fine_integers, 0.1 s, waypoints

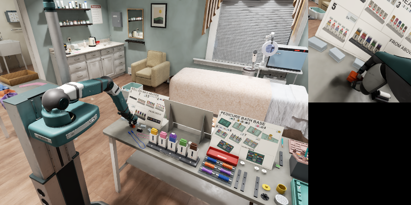R 64 645 24, -18 6 -98, 29 96 0, 8, tips 16 30 124, 15 63 125, 6 44 64. Base. Camera 789 -495 958, -37 81 -46, 91 42 1
6382,64493,2434,-4341,-29167,-437,833,1561,3000,12367,1530,6277,12455,633,4388,6383,0,0,0

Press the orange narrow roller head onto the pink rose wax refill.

5638,63508,6076,-4581,-29170,-470,0,1771,5187,11526,1928,4010,11574,629,4439,6329,0,0,0
